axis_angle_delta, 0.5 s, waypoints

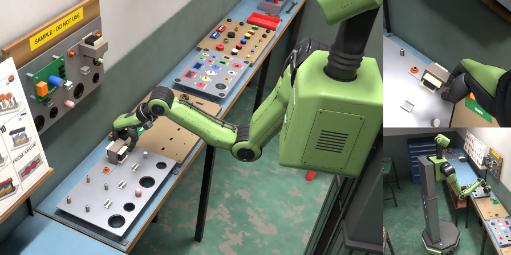R 565 -188 38, 1 7 -100, 98 -21 -1, 8, tips 14 30 124, 16 62 125, 7 43 75, -10 40 66. Base. Camera 272 854 1011, 7 -77 -63, -99 -15 8

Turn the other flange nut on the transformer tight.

position: 0.7 -2.5 -0.1; rotation: 0.01 -0.09 -1.00 4.2; gripper: 0.6; thumb: 0.2 0.2 0.0; index: 0.0 0.0 0.0; ring: 0.0 0.0 0.0
base: 0.0 0.0 0.1
